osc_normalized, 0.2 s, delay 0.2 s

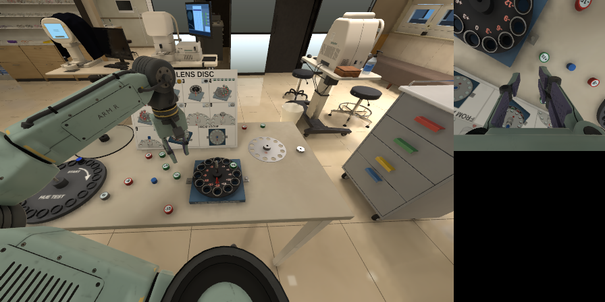R 608 149 79, 0 -1 -100, -54 84 0, 35. Base. Camera 238 -2 434, 72 -2 -69, -3 -100 0

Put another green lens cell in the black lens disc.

[-0.002, 0.110, -0.065, 0.001, -0.001, 0.081, 0.42, 0.000, 0.000, 0.000]
